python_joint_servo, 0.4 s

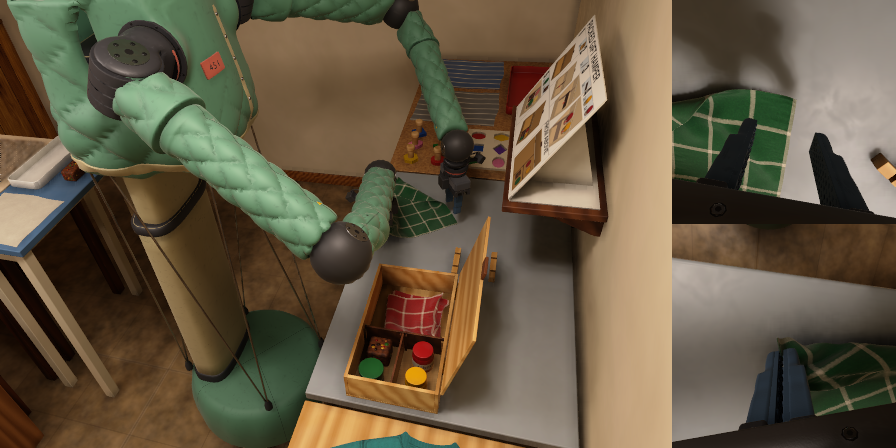R joints 62 19 -110 107 56 -70 77, 496 98 48, -3 4 -100, -35 93 5, 2. L joints 68 45 -104 100 -114 66 -86, 685 224 77, -1 3 -100, 50 -86 -3, 47. Torso joints 933. Base. Camera 801 -1072 1129, -27 71 -65, 96 28 -10
right.servo_j([1.088, 0.327, -1.916, 1.862, 0.971, -1.225, 1.349])
right.gripper.move(0.002)
left.servo_j([1.182, 0.780, -1.819, 1.754, -1.983, 1.155, -1.508])
left.gripper.move(0.047)
torso.move(0.933)
base.move(0.000, 0.000, 0.000)

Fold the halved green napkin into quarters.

right.gripper.move(0.004)
left.servo_j([1.134, 0.743, -1.833, 1.679, -2.003, 1.115, -1.539])
left.gripper.move(0.035)
base.move(0.000, 0.000, 0.001)
